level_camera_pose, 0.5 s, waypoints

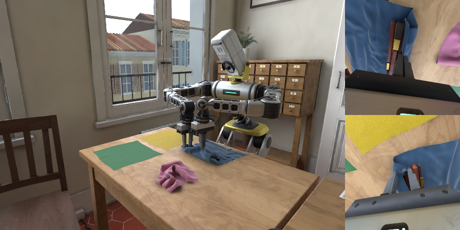R 77 435 1086, 0 100 0, 84 0 54, 28. L 144 402 998, 0 100 0, -84 0 -54, 2. Base. Camera 1210, 0 24 97, 100 1 0
R519609522500600500584500554028 L536600499500600500416500446002 B500500500

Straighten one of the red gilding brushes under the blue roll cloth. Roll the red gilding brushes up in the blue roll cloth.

R519609522500600500584500554010 L536601500500600500416501446000
